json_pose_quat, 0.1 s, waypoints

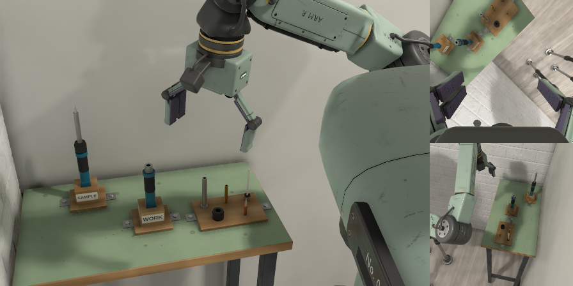R 463 289 302, 7 9 -99, -51 -85 -11, 120. Base. Camera -206 294 692, 85 -2 -52, -1 -100 2
{"arm": {"position": [0.463, 0.289, 0.302], "rotation": [0.053, -0.962, 0.265, -0.023], "gripper": 0.120}, "base": [0.000, 0.000, 0.000]}

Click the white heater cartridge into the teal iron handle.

{"arm": {"position": [0.538, 0.281, 0.245], "rotation": [0.073, -0.987, -0.097, -0.103]}}
